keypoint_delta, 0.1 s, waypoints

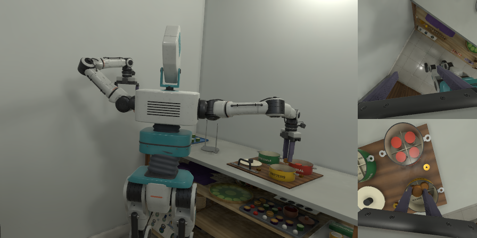R 654 414 1446, 0 100 0, 19 0 -98, 36. L -344 165 1726, 0 100 0, 99 0 -15, 128. Base. Camera 527, 1 15 99, 100 -6 0

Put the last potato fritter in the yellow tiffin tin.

R450499485512500496486500503 L501500501 B500500500
